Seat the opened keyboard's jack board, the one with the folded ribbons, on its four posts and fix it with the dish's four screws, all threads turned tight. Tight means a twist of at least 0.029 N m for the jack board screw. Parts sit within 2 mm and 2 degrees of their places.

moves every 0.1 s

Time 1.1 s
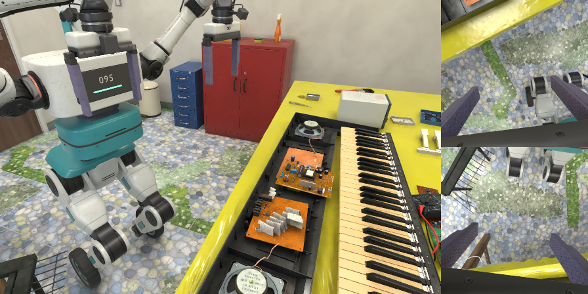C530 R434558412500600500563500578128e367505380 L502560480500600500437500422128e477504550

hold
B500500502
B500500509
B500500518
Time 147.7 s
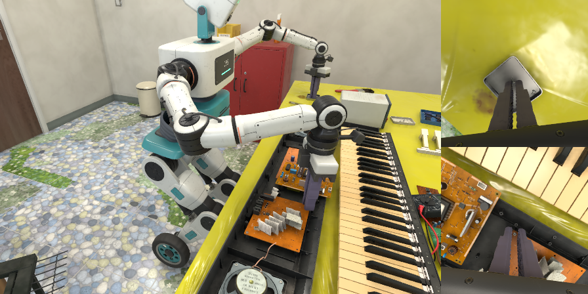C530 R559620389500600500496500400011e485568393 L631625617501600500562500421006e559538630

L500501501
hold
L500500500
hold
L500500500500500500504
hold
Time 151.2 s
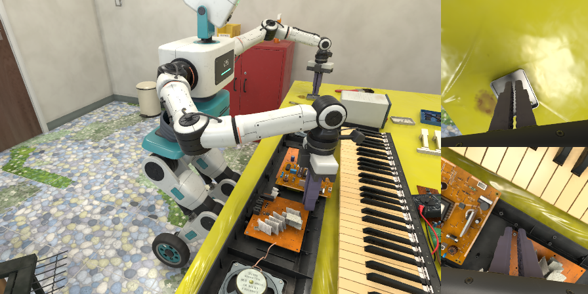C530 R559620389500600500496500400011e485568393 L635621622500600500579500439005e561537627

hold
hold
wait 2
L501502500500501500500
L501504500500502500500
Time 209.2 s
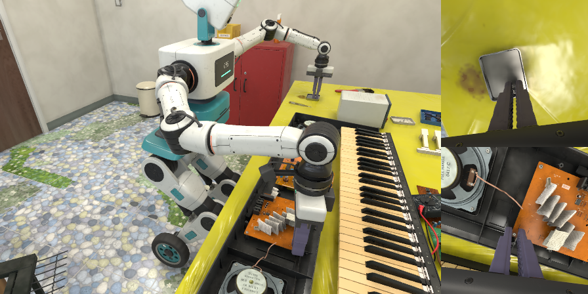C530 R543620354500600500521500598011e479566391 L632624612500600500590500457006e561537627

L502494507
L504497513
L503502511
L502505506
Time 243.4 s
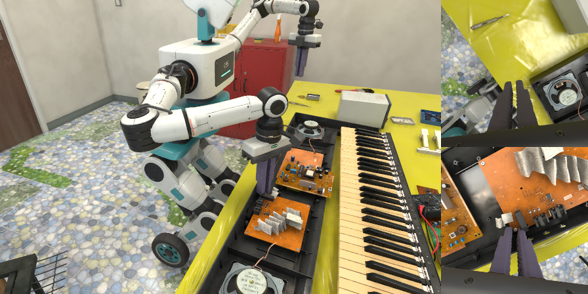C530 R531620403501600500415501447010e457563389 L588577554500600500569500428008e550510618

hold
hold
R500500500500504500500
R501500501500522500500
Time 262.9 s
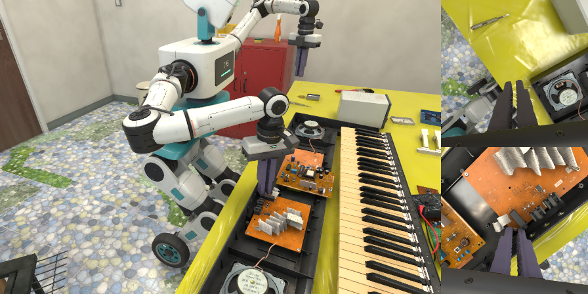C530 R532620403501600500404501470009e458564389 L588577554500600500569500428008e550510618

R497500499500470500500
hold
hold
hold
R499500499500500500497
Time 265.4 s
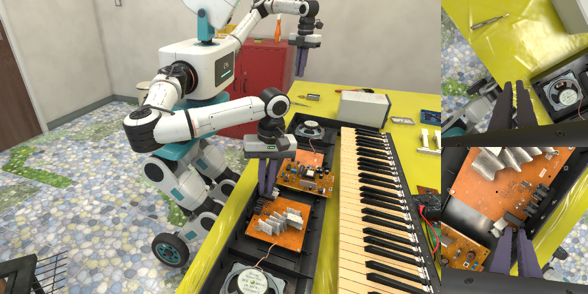C530 R532620403500600500400500499010e459564389 L588577554500600500569500428008e550510618

R496499499500449500500
R497500499500461500500
R498501499500482500500
R499500500500495500500
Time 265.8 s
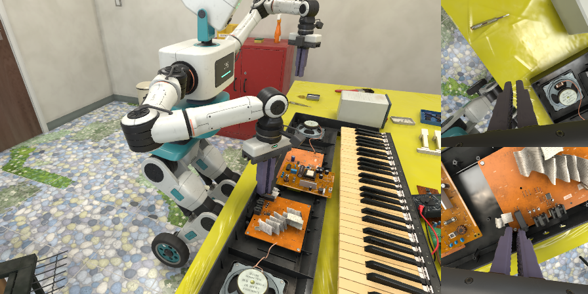C530 R531620403501600500415500447010e458563389 L588577554500600500569500428008e549511618

hold
hold
R499500500500501500497
hold
hold
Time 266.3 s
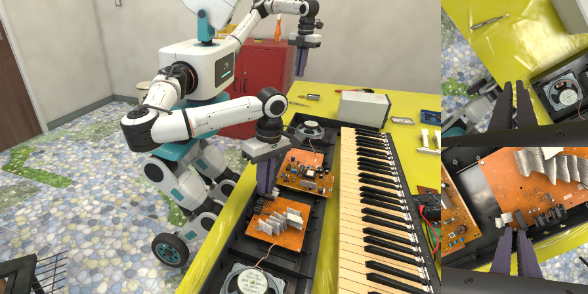C530 R531620403501600500416501447010e457563389 L588577554500600500569500428008e550511618

hold
hold
hold
R500501500500512500497
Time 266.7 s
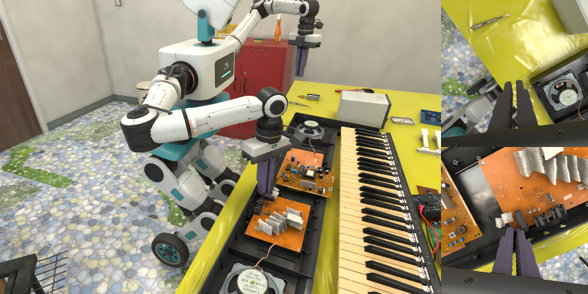C530 R531620403501600500416501446006e457563389 L588577554500600500569500428008e550511618

R502501501500533501500
R503501501501547501500
R504501500501551500507
R503501500500540500500
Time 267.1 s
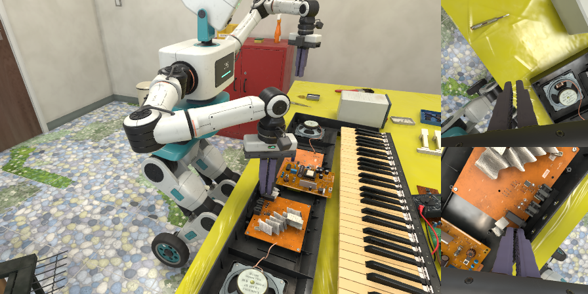C530 R532620403501600501400501505006e459564389 L588577554500600500569500428008e550511618

R501501500500519500500
hold
hold
hold
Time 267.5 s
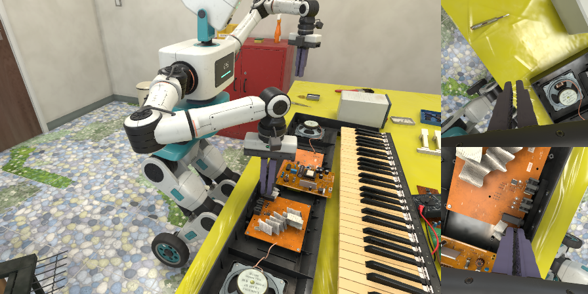C530 R533620403501600500402501522006e459564389 L588577554500600500569500428008e550511618

R499500500500500501500
hold
hold
R500500500500500500510
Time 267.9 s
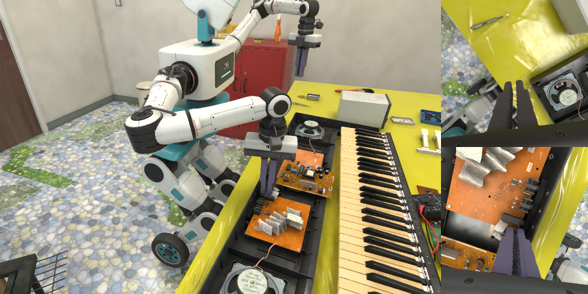C530 R533620403501600500402501522006e460564389 L588577554500600500569500428008e550511618

R500500500500500500504
R499500500500496500500
R498500500500478500500
R496500500500459500500
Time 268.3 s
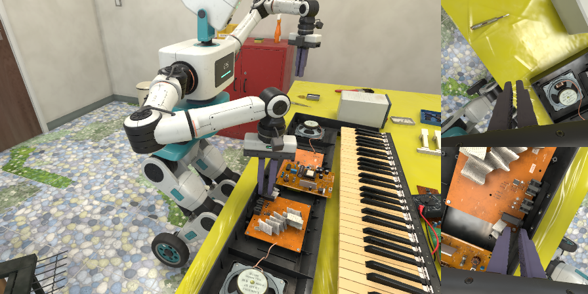C530 R532620403500600500401500515016e459564389 L588577554500600500569500428008e550511618

R497500499500450500500e496496500
R497500499499452500500
R497500499499471500500
R498500499500490500500
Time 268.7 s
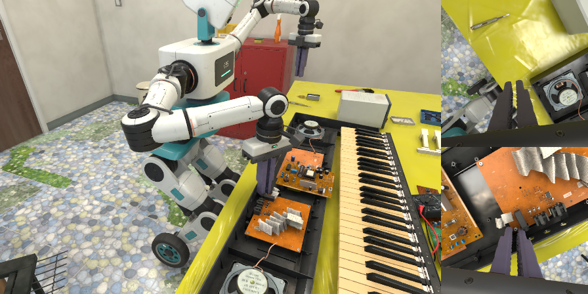C530 R531620403501600500415500447009e458563389 L588577554500600500569500428008e550510618

R499500499
hold
R499500499500501500497
hold
hold
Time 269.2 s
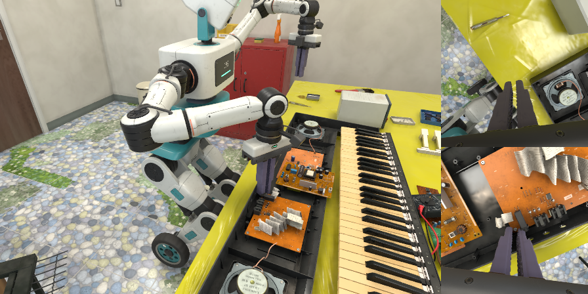C530 R531620403501600500416501446006e457563389 L588577554500600500569500428008e550510618

hold
R500500500500504500500
R501500500500522500500
R503500501500542500500
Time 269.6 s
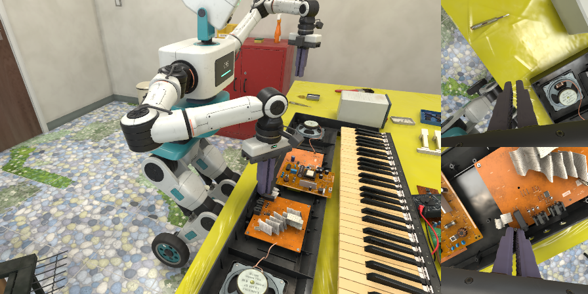C530 R531620403501600500409501458006e458563389 L588577554500600500569500428008e550510618

R504500501500551501500
R503500500501548501500
R502500500500529500500
R500500500500510500500
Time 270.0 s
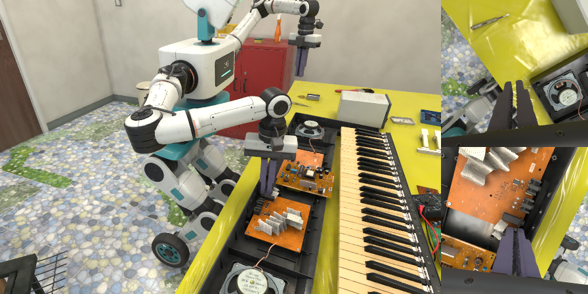C530 R533620403501600500402501520006e459564389 L588577554500600500569500428008e550510618

hold
R499500500500500500500
hold
R500500500500500500504
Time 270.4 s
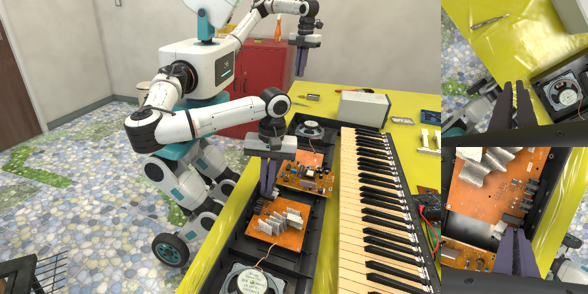C530 R533620403501600500402501522006e459564389 L588577554500600500569500428008e550510618

hold
R499500500500496501500
R498500500500478500500
R496500500500459500500
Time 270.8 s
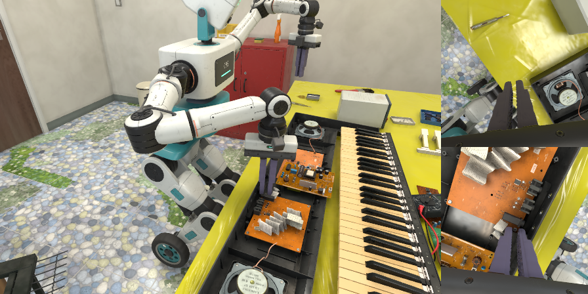C530 R532620403501600500400501508010e459564389 L588577554500600500569500428008e550510618

R496500499500450500500
R497500499500452500500
R498500499499471500500
R499500499500490500500
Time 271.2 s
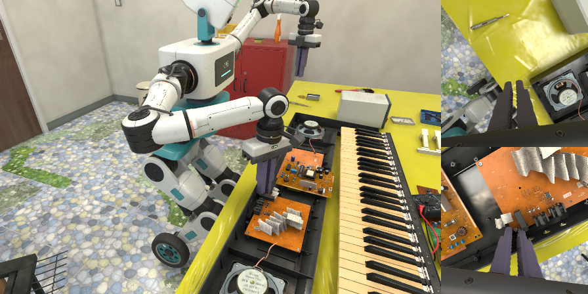C530 R531620403500600500414500449010e458564389 L588577554500600500569500428008e550510618

hold
hold
R500500500500501500496
hold
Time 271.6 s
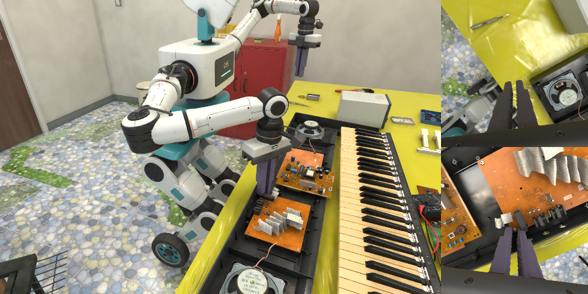C530 R531620403500600501415500447010e458564389 L588577554500600500569500428008e550510618

hold
R499500500
R500500500500503500500e500497500
R501500501500521500500e499496499
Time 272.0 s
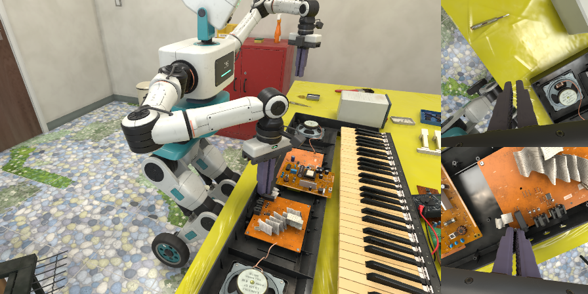C530 R531620403500600501414501448006e458564389 L588577554500600500569500428008e550510618

R503500501500541500500
R503500501500550500500
R504500501500548500500
R502500501500530500500
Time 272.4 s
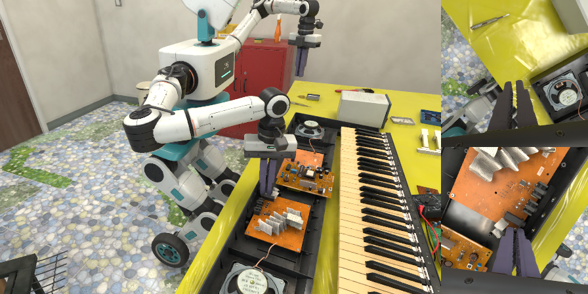C530 R533620403501600500401501513006e459564389 L588577554500600500569500428008e550511618

hold
hold
hold
R500500501500500501504
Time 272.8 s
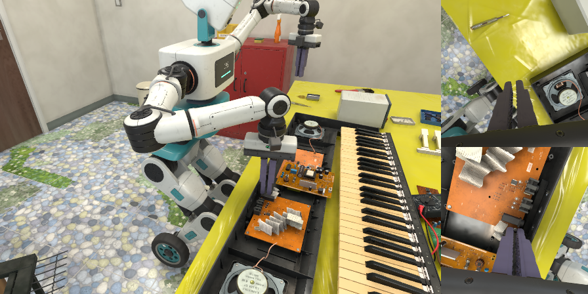C530 R533620403501600500403501522006e459564389 L588577554500600500569500428008e550511618

hold
R499500501501488500500
R497500500501467500500
R496500499500453500500
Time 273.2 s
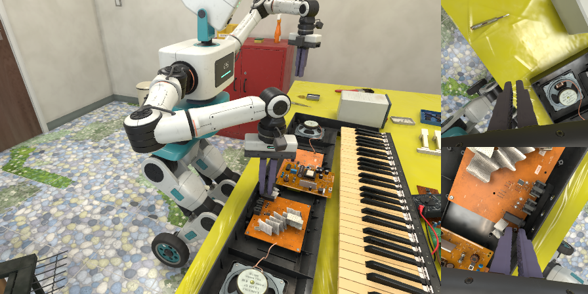C530 R532620403500600500400500509010e459564389 L588577554500600500569500428008e550511618

R496500499499449500500
R497500499500460500500
R498500499500481500500
hold
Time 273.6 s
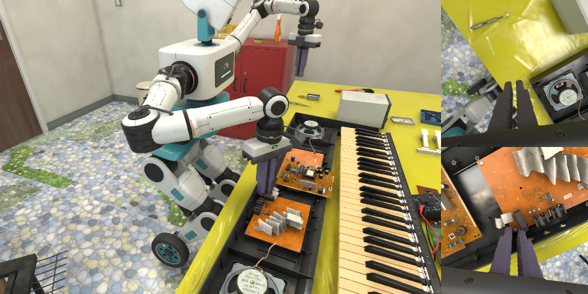C530 R531620403500600500415500447010e458564389 L588577554500600500569500428008e550511618

R500500500
R500500500500500500500
hold
hold
R500500500500500500496
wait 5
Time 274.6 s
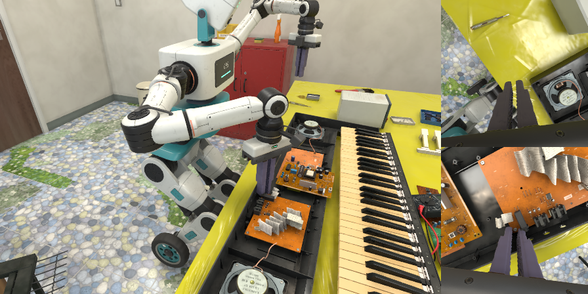C530 R531620403500600500416500446006e458564389 L588577554500600500569500428008e550511618

hold
hold
R501500500500512500500
R502500501500533500500
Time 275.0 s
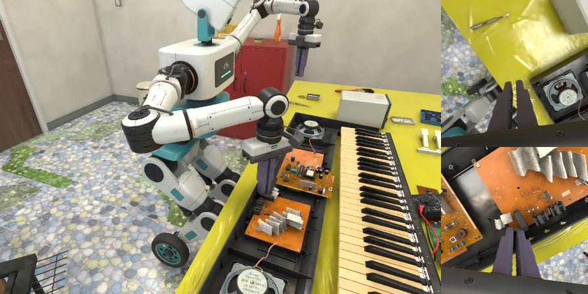C530 R531620403500600500412500453006e458564389 L588577554500600500569500428008e550511618

R503500501500547500500e504498500
R504500501501551500500
R503500500501539500500
R501500500500518500500
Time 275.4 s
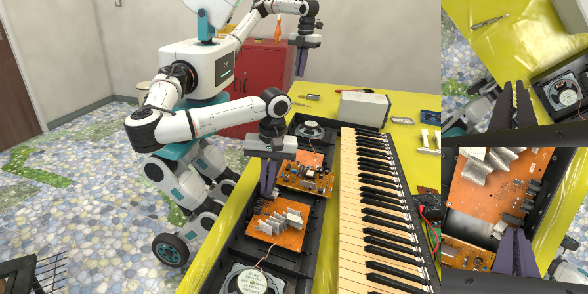C530 R533620403500600501402500518006e459564389 L588577554500600500569500428008e550510618

hold
hold
R500500500500500500504
hold
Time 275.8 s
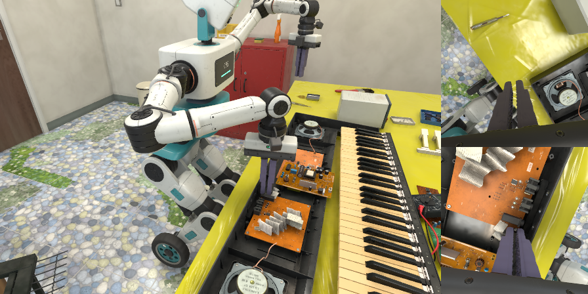C530 R533620403501600500402501522006e459564389 L588577554500600500569500428008e550510618

R499500500500497500500
R498500500500478500500
R496500500500459500500
R496500500500450500500
